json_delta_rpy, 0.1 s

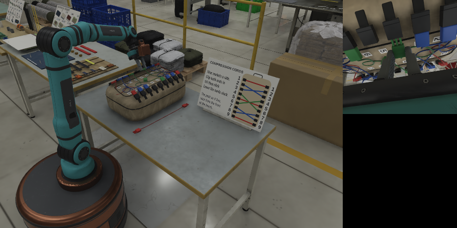R 567 256 190, 21 -48 -85, 92 38 1, 22. Camera 107 -1217 884, 34 76 -56, 91 -41 0

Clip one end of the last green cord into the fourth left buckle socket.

{"arm": {"position": {"x": -1.4, "y": 3.4, "z": -2.2}, "grip": 0.00}}
